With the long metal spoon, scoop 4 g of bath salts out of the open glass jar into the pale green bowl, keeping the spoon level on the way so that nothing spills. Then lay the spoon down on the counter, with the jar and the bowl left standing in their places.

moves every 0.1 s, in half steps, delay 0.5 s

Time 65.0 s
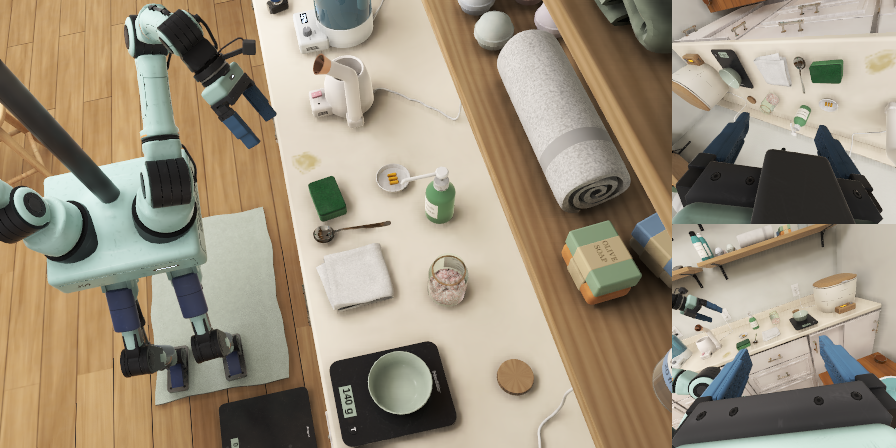C558 R329733366598518502501509400094e261713438 L440740457552576461520534592094e371739528

hold
R500496500 L500496500
R500482500e500484500 L500484500e517492503
R500464500e500466500 L499466498e528482506
R501444497e500450500 L501446497e534468504
R501430494e502442499 L502432496e534458497
R499430496e502440499 L502432496e527456494
R499436498e502438499 L501436497e522458493
R500440500497500499500e499438498 L501442497498500501500e516462492
R502442499e499436498 L501442497e515464490
R501444497e501436497 L501444497e516466487
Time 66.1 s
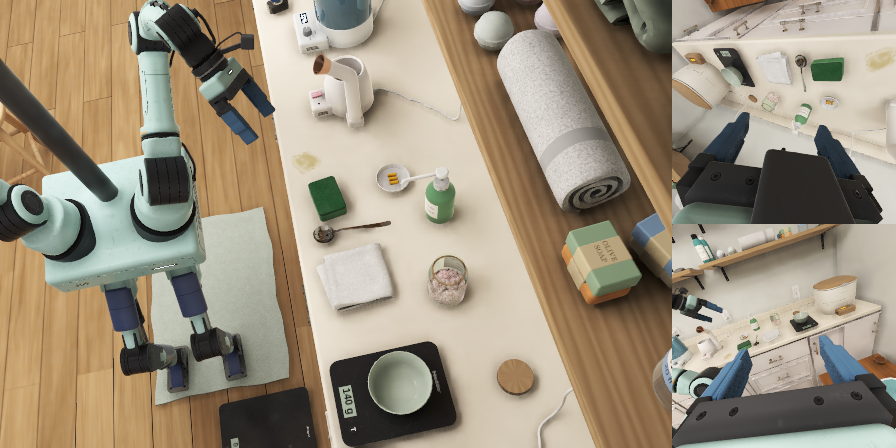C558 R329729366598518502501509400094e261709438 L440737457552576461520534592094e374737528

R500450500500500500500e501438497 L500448500e516474485
R498464501e502442499 L499460503502500499500e513484484
R499480503503500501500 L499478506e512496489
Le510500493
L499498503
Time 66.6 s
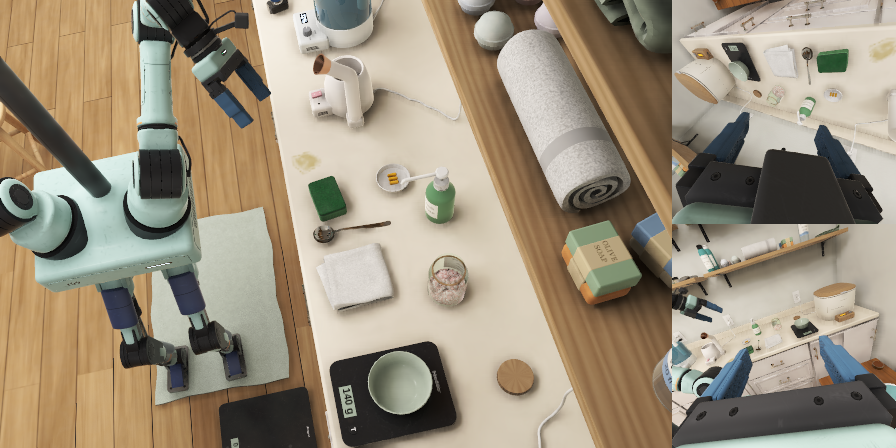C558 R329716365598518502501509400094e261698438 L440725456552575460520535592094e378728527

hold
hold
hold
hold
L508504497496490505500
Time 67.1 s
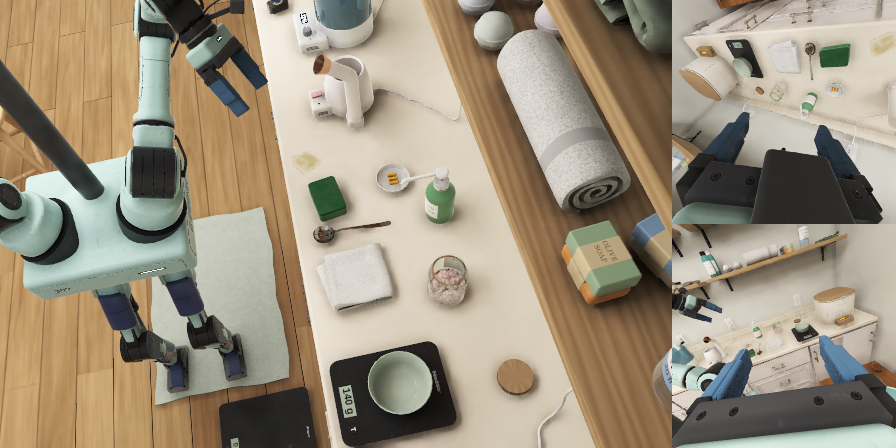C558 R329709365598517502500509400094e262688438 L440716456552575460520534592094e381726524

L513512498491478511493
L524520496483462521500
R500500500 L534526490477450527495
L541536485471440532500
L546544486469432533495
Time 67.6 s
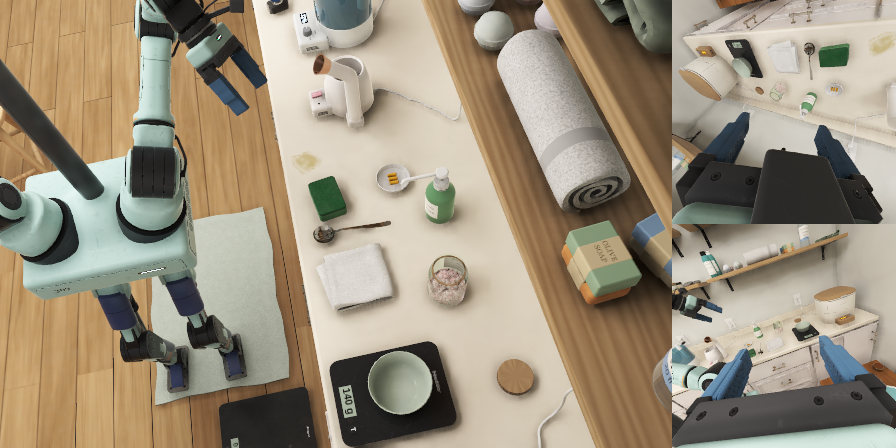C558 R329709365598518502501510400094e262688438 L440716456552575461520534592094e381725524

L547552488467426534500
L547556488467424534495
L547560488467422534500
L547564488468420531495
L547568488468420531500
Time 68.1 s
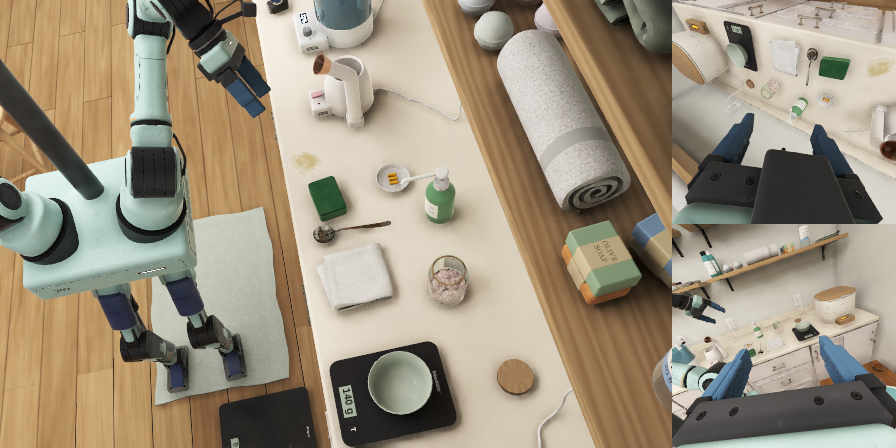C558 R329709366598518502501510400094e262688438 L444720455551578465493545589082e379721522

L547572488468420528494
L547574488469420525500
L547576488471418524495
L547578488471418524500
L547582488469416523495
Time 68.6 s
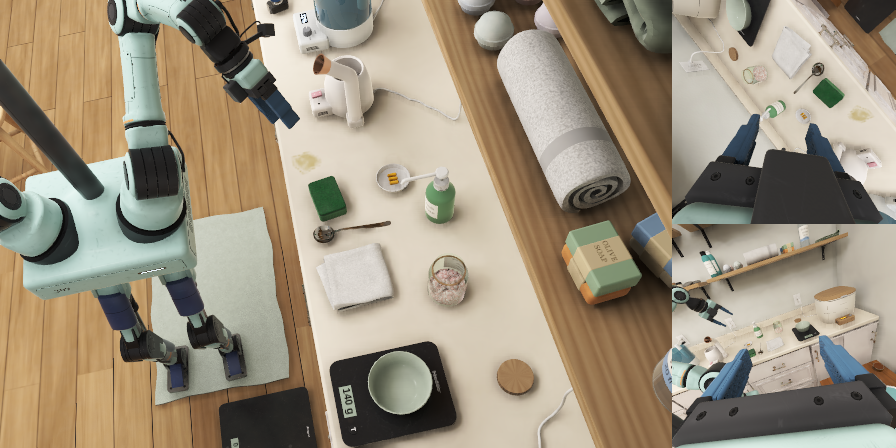C558 R329709366598518502501510400094e262688438 L454731453549583473442554561067e375712515

L547584488471416522500
L547586488472416519495
L547588488473416518500
L547590488475414517494
L547590488474414515500
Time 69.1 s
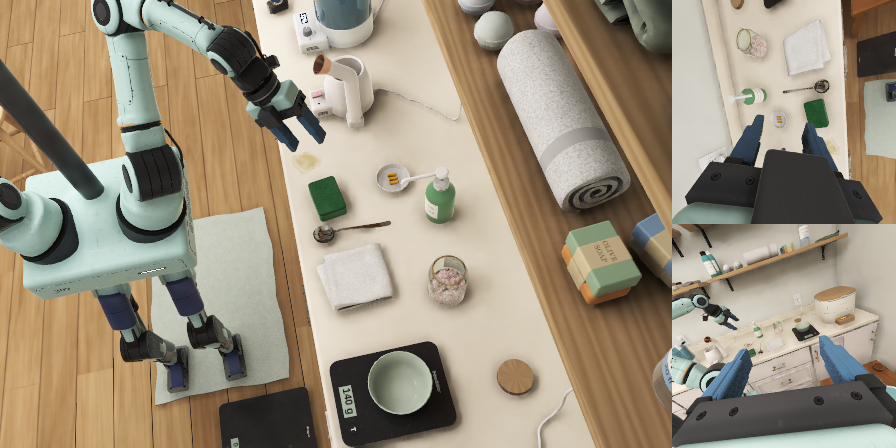C558 R329709366598518502501510400094e262688438 L462744450546587480414549515056e375700504

L547592488476414514497
L547594488476414511500
L547596488478412510497
L547598488477412508500
L547598488478412507500
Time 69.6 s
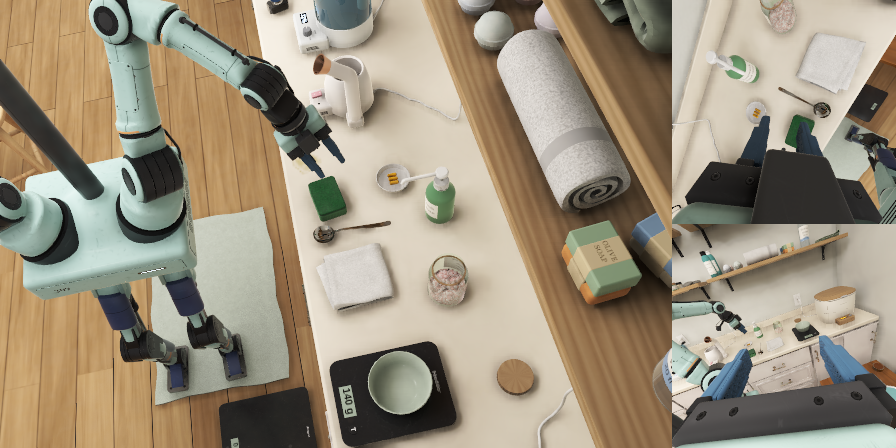C558 R329709366598518502501510400094e262688438 L472762447542590489418532452040e383690487

L546594489479416504500
L541588490482424502500
L535576491485434503500
L529564493488446501500
L521548496491458501500
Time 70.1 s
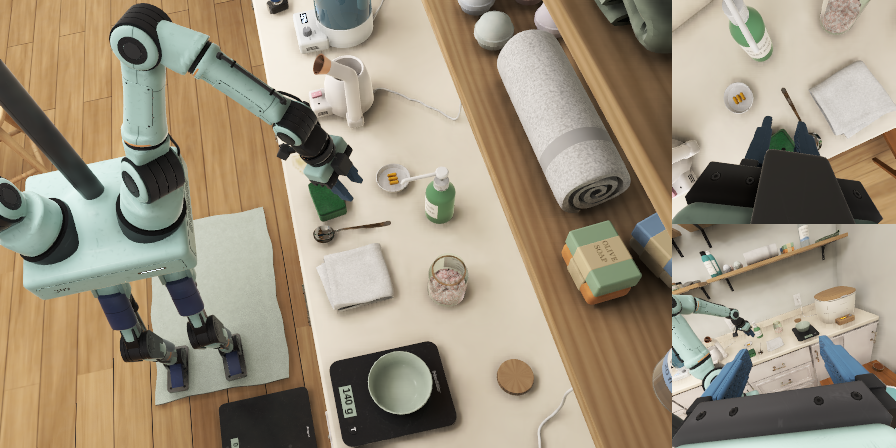C558 R329709366598518502501510400094e262688438 L481780445538593498458515411034e399686465

L514534496493470500500
L508518497
hold
hold
L502502499
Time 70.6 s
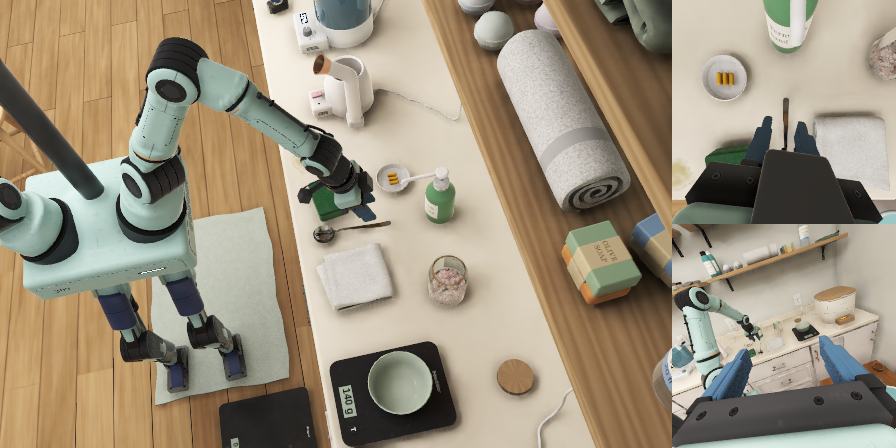C558 R329709366598518502501510400094e262688438 L489797443534594505506503400034e415691449

hold
hold
L500508500
L501518502500500500495
L501534502
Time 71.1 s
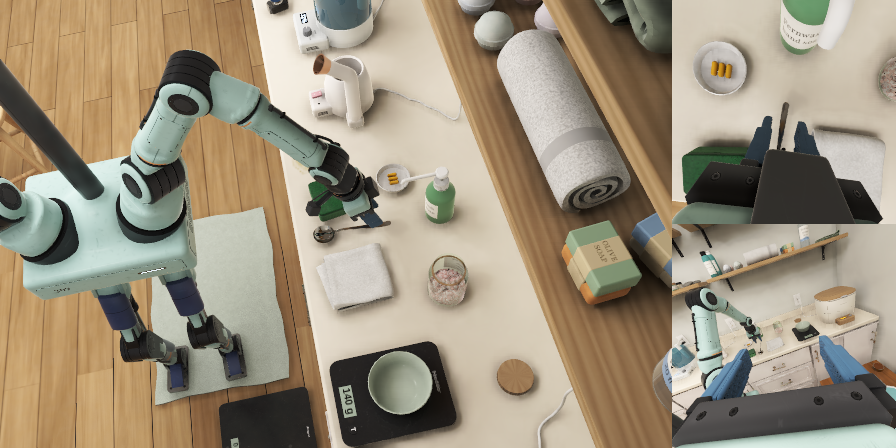C558 R329709366598518502501510400094e262688438 L491801442533594507519500402034e418693445

L503546501
L503548501
L502540499
L502528499
L500518500
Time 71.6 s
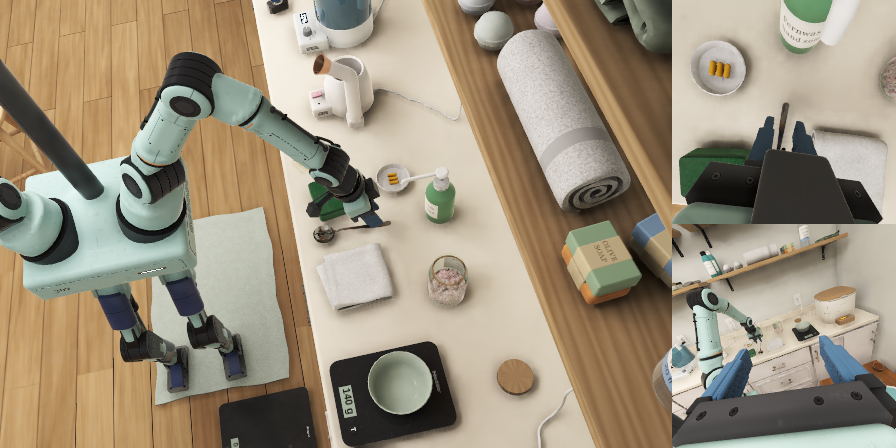C558 R329709366598518502501510400094e262688438 L491803442533594507519500402029e419694445

hold
L500506500
hold
L500506500501500502471
hold
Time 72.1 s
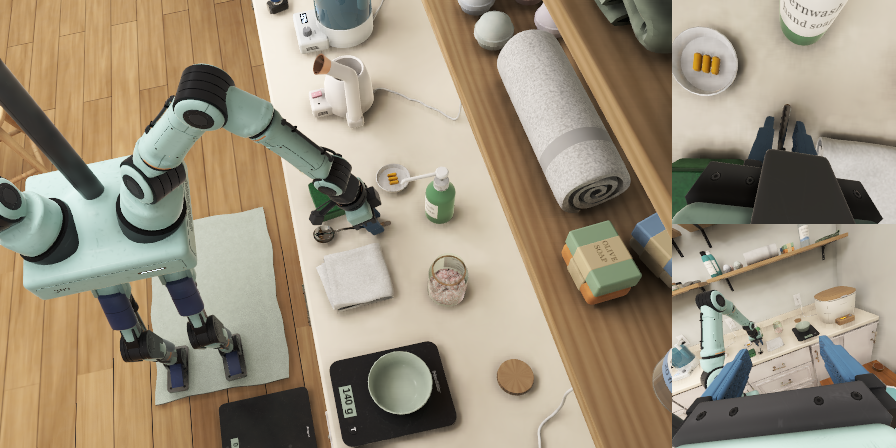C558 R329709366598518502501510400094e262688438 L492810442533594507519500402029e424698441

hold
hold
hold
hold
L501498502
L503488501
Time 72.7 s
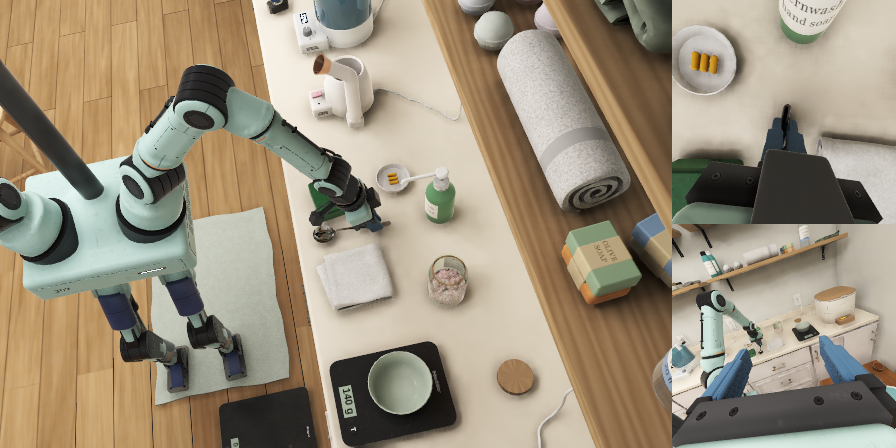C558 R329709366598518502501510400094e262688438 L491810442533594506519500402009e424698441

L505466497501500497500
L510442486501498494500
L520422472504496488500
L531408456504494481500
L544400440507492474500
L555396430507490467500
L563394425509490463500
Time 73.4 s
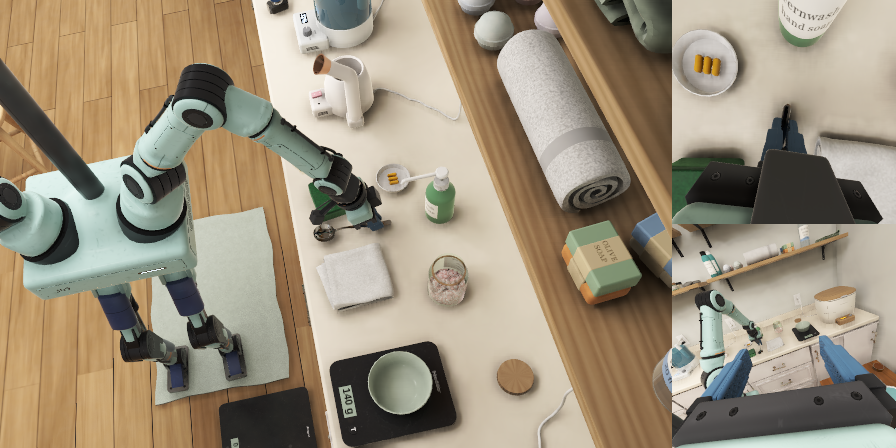C558 R329709366598518502501510400094e262688438 L492808442533594507519501402010e423697441

L569394423511490459500
L577398425512490456500
L582402429512492453500
L587406433514492452500
L591410438514492452500
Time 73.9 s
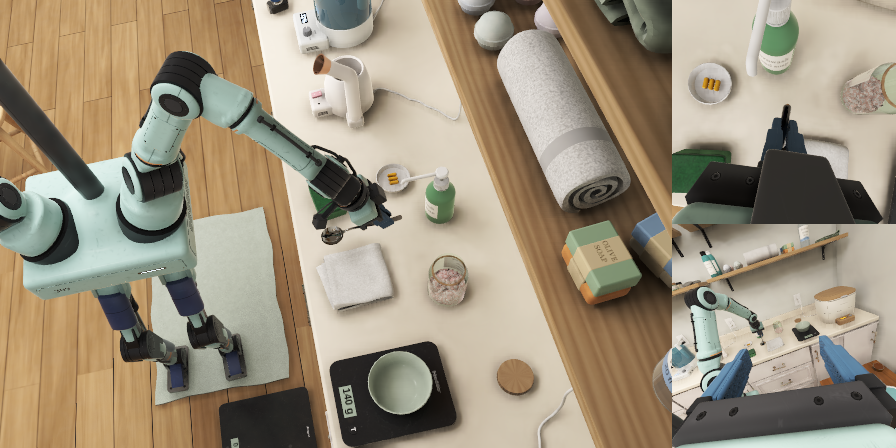C558 R329709366598518502501509400094e262688438 L499790432546588512523501403010e416692444

L594416443514492452500
L596424449514494452500
L601436457515494454500
L603450468515494454500
L603462477516496458500
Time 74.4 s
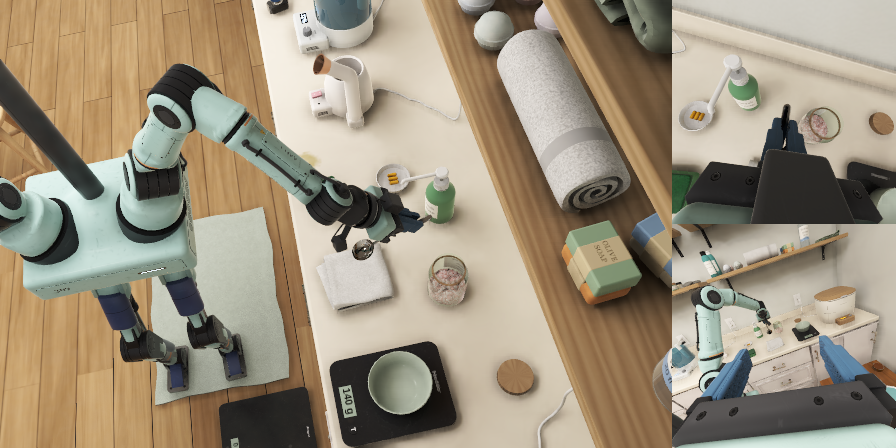C558 R329709366598518502501510400094e262688438 L514771418568570522529501404010e416693438

L594472486513496462500
L575482491510498472500
L553490493507498481500
L532494498505500489500
hold
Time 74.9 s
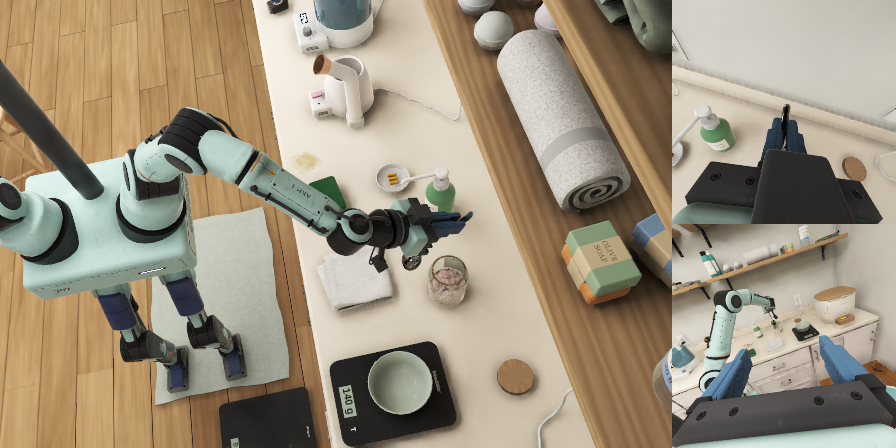C558 R329709366598518502501510400094e262688438 L533758410584543532535501406010e420702421

hold
hold
hold
L497506499501500497500
L494512499501500494500
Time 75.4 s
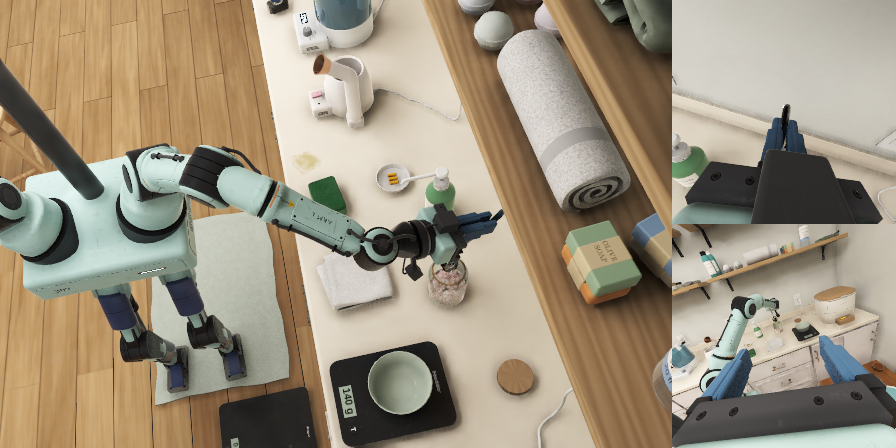C558 R329709366598518502501510400094e262688438 L545755407589528535536500407010e426713411

L489522495503500491500
L484532494506498484500
L477544491508498480500
L472550490511500473500
L470554487510500472500
L468554488510500472500
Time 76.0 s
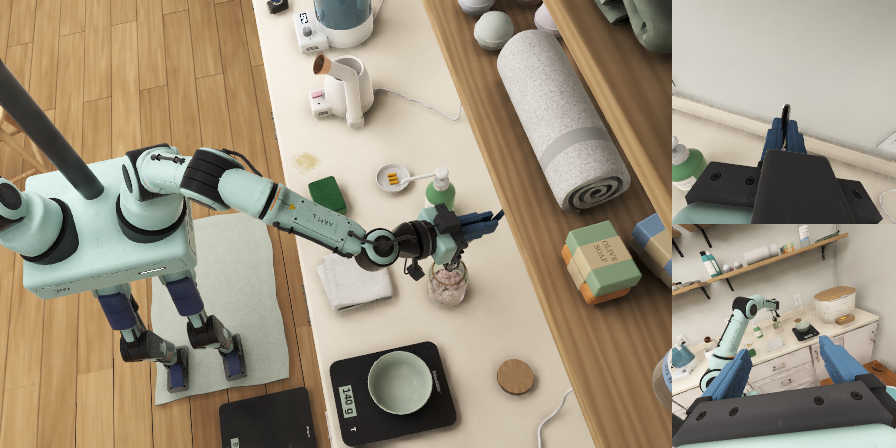C558 R329709366598518502501510400094e262688438 L546755408590526535536500407010e426714410

L471550488509500475500
L473546489508502480500
L479542490506502487500
L483538492
L489532498500500500500
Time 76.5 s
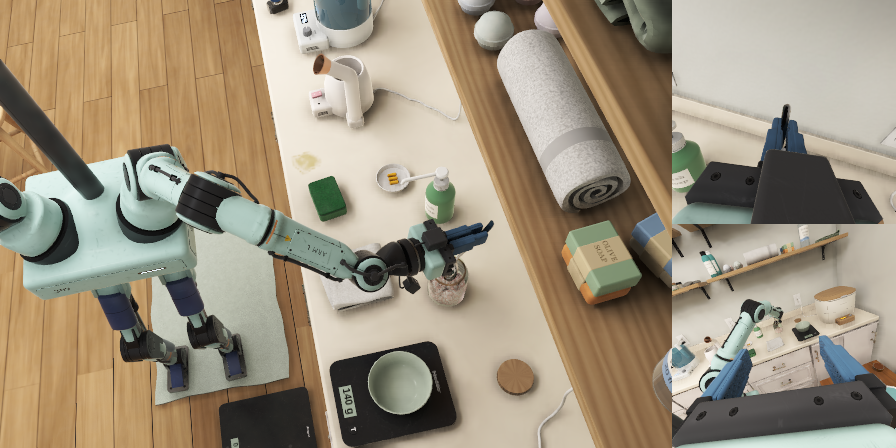C558 R329709366598518502501510400094e262688438 L541763406592511537537500407010e423721401

L494528499499500506500
L500522500496498512500
L504518502493500519500
L509512503491500523500
L513504506489500524500
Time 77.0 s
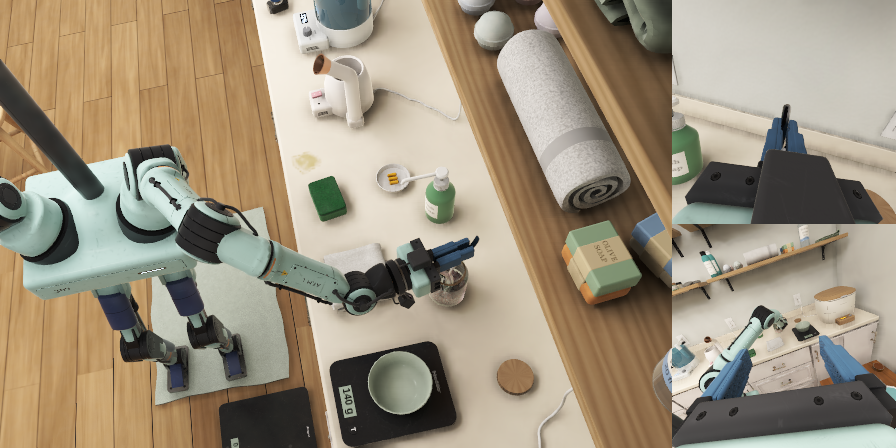C558 R329709366598518502501510400094e262688438 L536772404593498536536500407010e422730393

L519498507489500527500
L522494507489500527500
L523492509489500527500
L523492509489500527500
L524492511491500525500
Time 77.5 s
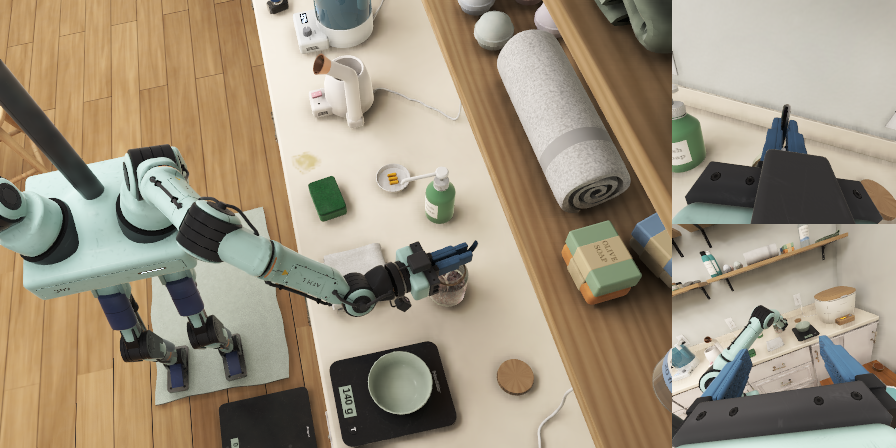C558 R329709366598518502501510400094e262688438 L536776404593506536536500407010e422728395

L523490509491500525500
L523490509491500523500
L522486507492502517500
L519484507493502514500
L518484505495502511500
